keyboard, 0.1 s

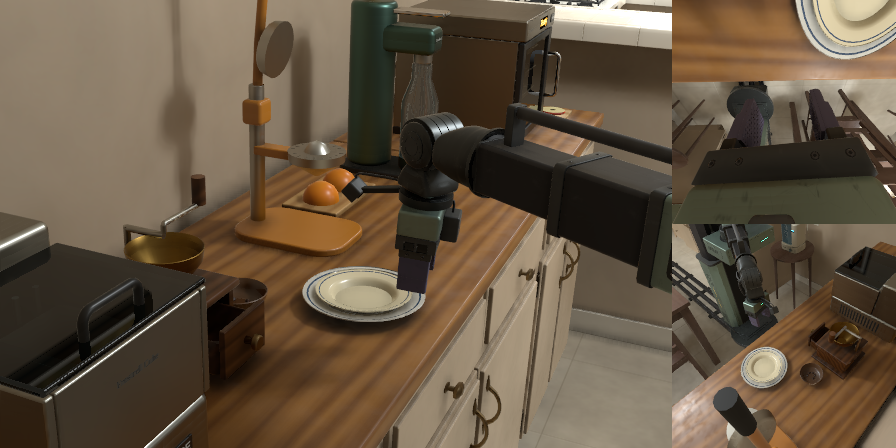R 118 497 1069, -5 100 7, 25 -5 97, 58. Camera 627, 1 38 93, 100 -2 0

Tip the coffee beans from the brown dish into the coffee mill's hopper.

> a15 r1 w9 i2 q6 j1 x33
